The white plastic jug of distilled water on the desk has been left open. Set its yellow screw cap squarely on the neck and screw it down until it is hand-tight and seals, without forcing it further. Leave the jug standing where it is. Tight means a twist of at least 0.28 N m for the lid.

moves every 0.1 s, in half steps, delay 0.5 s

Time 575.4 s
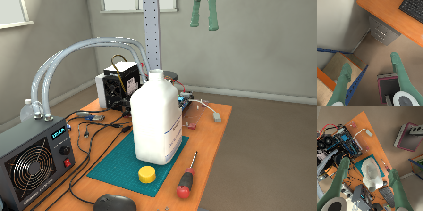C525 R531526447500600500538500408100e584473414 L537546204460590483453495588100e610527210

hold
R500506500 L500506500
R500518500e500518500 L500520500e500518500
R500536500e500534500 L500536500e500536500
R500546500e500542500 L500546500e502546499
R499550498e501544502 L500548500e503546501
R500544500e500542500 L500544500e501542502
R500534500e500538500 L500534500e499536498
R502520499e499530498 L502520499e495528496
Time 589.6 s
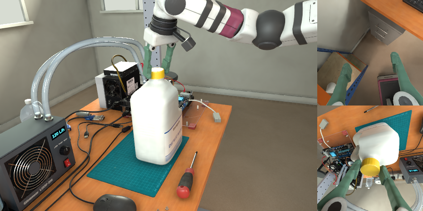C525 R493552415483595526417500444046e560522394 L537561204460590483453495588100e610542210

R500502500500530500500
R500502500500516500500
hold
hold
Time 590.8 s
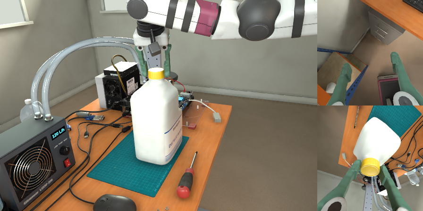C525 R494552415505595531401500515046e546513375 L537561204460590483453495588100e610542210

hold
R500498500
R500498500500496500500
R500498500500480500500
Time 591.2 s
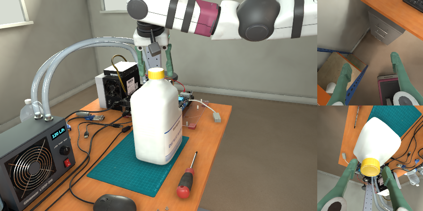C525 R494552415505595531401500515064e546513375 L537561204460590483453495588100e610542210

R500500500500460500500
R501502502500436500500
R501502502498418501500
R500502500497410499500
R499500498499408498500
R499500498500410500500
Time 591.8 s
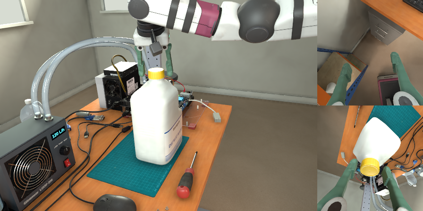C525 R493552415503595532400500508064e547515377 L537561204460590484453495588100e610542210

R499500498498410501500
R499500498497410499500
R499498498499410498500
R499498498500410500500
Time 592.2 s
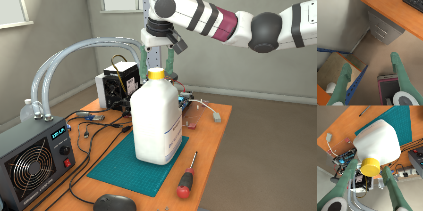C525 R493552415485595528412500453064e558522392 L537561204460590484453495588100e610542210

R499500498498410501500
R500500500500410500500
R500498500500412500500
R499500498500422500500
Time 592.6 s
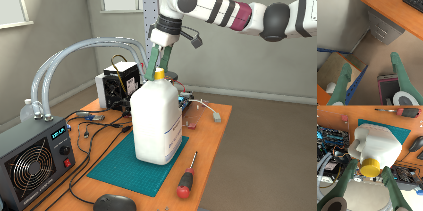C525 R493552415471595510470500405064e570516405 L537561204460590484453495588100e610542210

R499500498500438500500
R501500497502464499500
hold
R503500501
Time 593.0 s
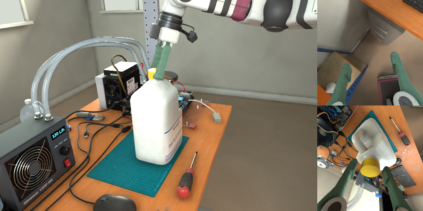C525 R493552415470595491528500404064e569513405 L537561204460590483453495588100e610542210

hold
hold
hold
hold
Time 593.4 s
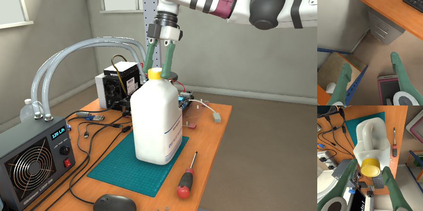C525 R493552414477595478568499427064e560510397 L537561204460590483453495588100e610542210

R500500500500500500470
hold
hold
hold
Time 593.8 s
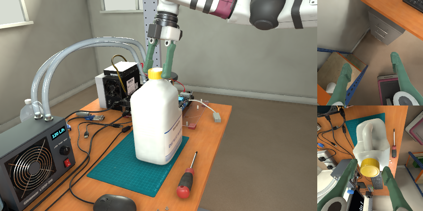C525 R493552414477595479568500427064e560511397 L537561204460590483453495588100e610542210

hold
hold
hold
hold
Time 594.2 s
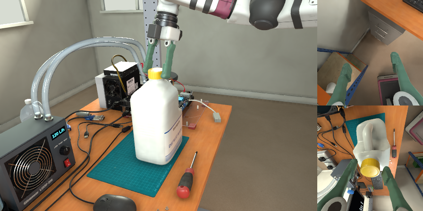C525 R493552414477595479568500427064e560511397 L537561204460590483453495588100e610542210

hold
hold
hold
hold
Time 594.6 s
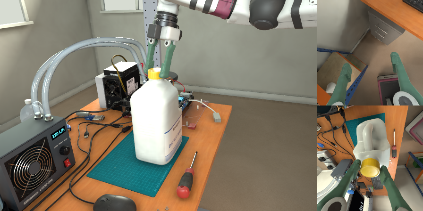C525 R493552414477595479568500427046e560511397 L537561204460590483453495588100e610542210

R501500502500512500500
R501500502500528500500
R501502502501542502500
R500502500500554500500
R498502501500562500500
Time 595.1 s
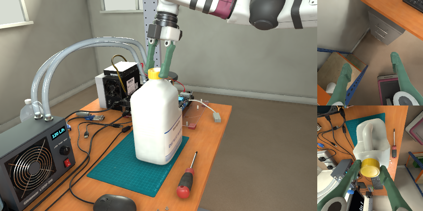C525 R493552414477595479568500427045e560511397 L537561204460590483453495588100e610542210

R498502501500566500500
R501502502500568500500
R501502502500568500500
R501502502500568500500
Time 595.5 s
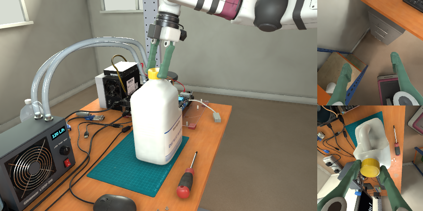C525 R493552414473595485548500412045e567513403 L537561204460590484453495588100e610542210

R501502502500568500500
R500502500500568500500
R500502500500570500500
R501502502500570500500
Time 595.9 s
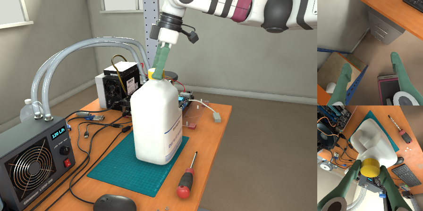C525 R493552415469595500500500400045e570515406 L537561204460590484453495588100e610542210

R501502502500568500500
R501502502500568500500
R501502502500568500500
R502502499500564500500
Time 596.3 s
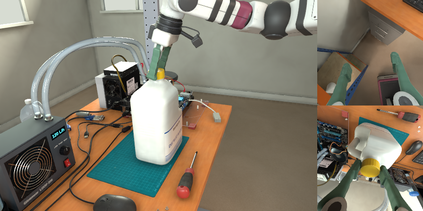C525 R493553415473595515451500413045e566520401 L537561204460590483453495588100e610542210

R502502499500558500500
R502502499500550500500
R502502499500544500500
R500502500500534500500
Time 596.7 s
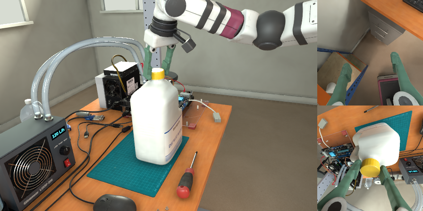C525 R493553415484595527414500449045e558522391 L537561204460590483453495588100e610542210

R500502500500526500500
R502502499500516500500
hold
hold
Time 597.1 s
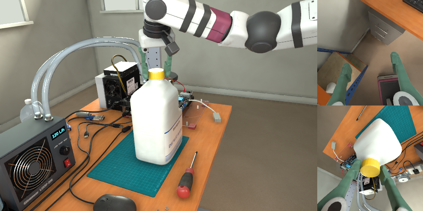C525 R493553415495595531401500483045e553521384 L537561204460590483453495588100e610542210

R500500500500502500540
R500500500500500500540
R500500500500500500540
R500500500500502500540
